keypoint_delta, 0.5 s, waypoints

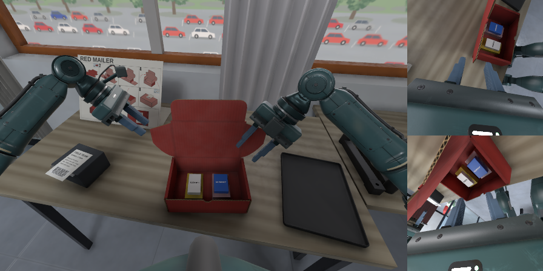R 118 341 331, -54 84 -8, 73 41 -55, 44. L -179 326 414, 64 77 2, 6 -2 -100, 40. Base. Head 0 41. Camera 534, 0 66 75, 100 0 0

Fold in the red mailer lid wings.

R595503549436382516370366467 L501498506497499492507496492 B500500500 E499500
